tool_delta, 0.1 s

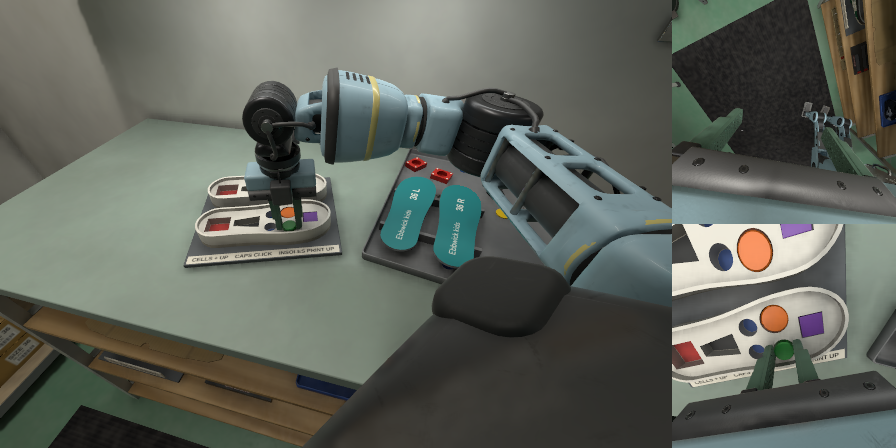R -90 375 399, 0 100 -1, 99 0 10, 26. L -514 103 -225, 0 100 0, 75 0 66, 110. Base. Head -41 44. Camera 423, 0 69 72, 100 0 0

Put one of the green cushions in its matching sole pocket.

R500500500500500500515 L500500500 B500500500
